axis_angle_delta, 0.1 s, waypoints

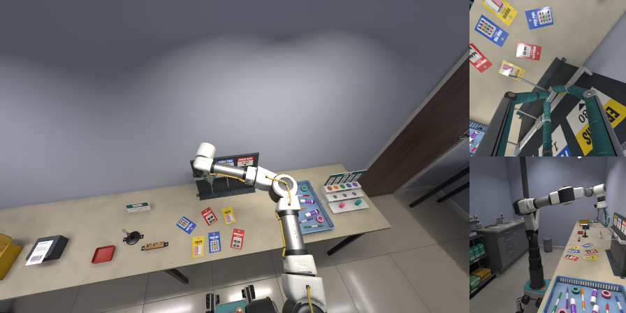R 679 36 275, 19 2 -98, 98 10 19, 13, tips 0 -1 197, 18 8 200, -16 8 200. Base. Camera 68 -17 1101, 69 -11 -72, -15 -99 0

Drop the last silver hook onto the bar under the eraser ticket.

position: 4.0 2.0 0.4; rotation: 0.04 -0.28 -0.96 4.8; gripper: 0.0; thumb: 0.0 0.6 -0.2; index: -1.3 -0.5 -0.4; middle: 1.4 -0.5 -0.4
base: 0.0 0.0 0.0
